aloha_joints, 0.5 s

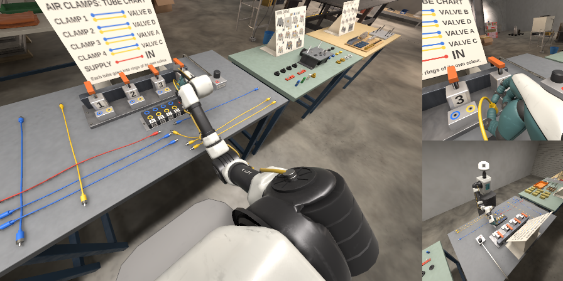R joints 35 12 95 4 -61 57, 681 -303 84, 60 38 -70, 69 -69 21, 2, tips 18 34 106, 19 58 108, 6 45 62, -10 43 56, -22 42 50. Torso joints 266. Base. Camera 102 -50 503, 43 -38 -82, -59 -80 6
[0.613, 0.206, 1.663, 0.062, -1.056, 0.993, 0.02, 0.018, 0.034, 0.106, 0.019, 0.058, 0.108, 0.006, 0.045, 0.062, -0.010, 0.043, 0.056, -0.022, 0.042, 0.050, 0.266, 0.000, 0.000, 0.000]

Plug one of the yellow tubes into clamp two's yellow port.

[0.743, -0.094, 1.501, -0.088, -1.034, 1.124, 0.00, 0.019, 0.043, 0.102, 0.020, 0.048, 0.103, 0.006, 0.044, 0.063, -0.011, 0.043, 0.056, -0.022, 0.041, 0.051, 0.266, 0.000, 0.000, -0.001]
